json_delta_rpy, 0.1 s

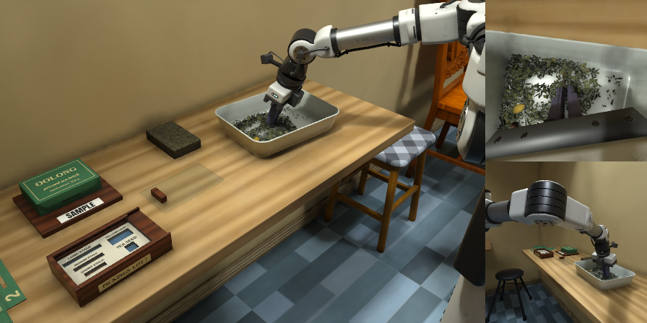R 829 14 800, 29 17 -94, 51 -86 0, 8. Base. Camera -69 535 1375, 74 -36 -57, -44 -90 -1

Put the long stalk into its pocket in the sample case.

{"arm": {"position": {"x": -2.5, "y": -1.5, "z": -1.4}, "grip": 0.08}}
